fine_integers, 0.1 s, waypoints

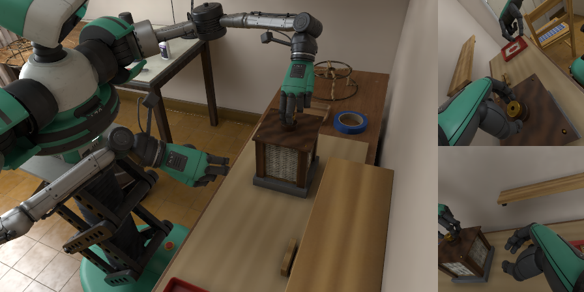R 483 -14 1033, 20 74 -64, 97 -26 1, 20, tips 15 30 124, 24 64 125, 7 64 125, -10 40 66, -22 39 59. L 585 221 1030, 1 1 -100, -5 100 1, 41, tips 15 -19 124, 23 -75 125, 6 -75 126, -10 -40 65, -21 -39 59. Base. Camera 771 -498 1533, -39 67 -63, 90 43 -10
48342,-1420,103349,-19463,-15037,-9204,1974,1472,2958,12432,2381,6424,12524,651,6439,12538,-961,4004,6598,-2168,3938,5946,58485,22111,103013,-811,31352,108,4093,1535,-1887,12439,2346,-7456,12538,588,-7504,12555,-955,-3975,6490,-2132,-3910,5872,0,0,0

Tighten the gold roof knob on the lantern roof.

48213,-1391,103370,-19474,-15037,-9201,1985,1474,2950,12434,2378,6356,12528,648,6384,12541,-965,4002,6605,-2154,3940,5955,58419,22082,103069,-8674,30112,-17,4169,1552,-1847,12430,2343,-7475,12544,588,-7531,12595,-957,-3978,6495,-2091,-3918,5872,24,-1,-10
